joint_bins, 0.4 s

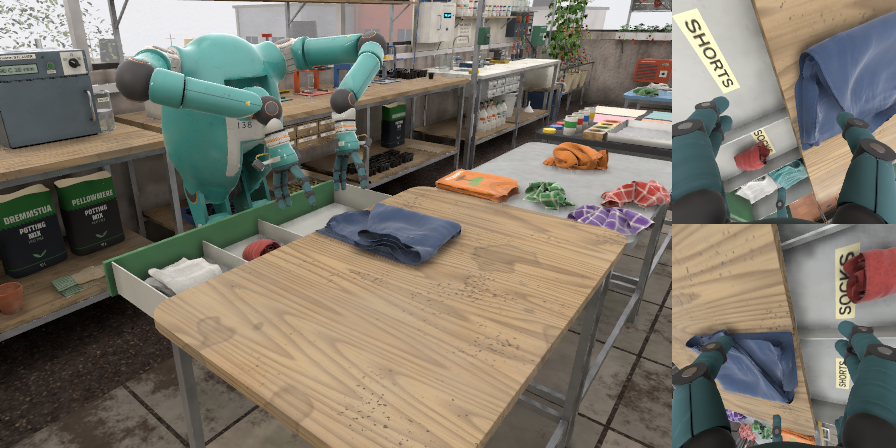R joints 86 58 -85 105 69 -64 -102, 521 -161 891, 34 6 -94, -94 12 -33, 117, tips 0 -67 145, 12 67 147, -12 67 147. L joints 99 44 -101 99 -102 52 65, 507 55 879, 28 -15 -95, 91 -26 31, 120, tips 0 69 145, 12 -68 147, -12 -68 147. Torso joints 482. Base. Camera 1399 -901 1317, -65 65 -39, 71 70 -1

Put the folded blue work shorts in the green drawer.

128 99 127 100 121 137 117 247 128 126 128 128 129 128 128 130 128 125 122 124 112 114 124 168 248 128 130 128 128 127 128 128 127 128 128 128 128 128
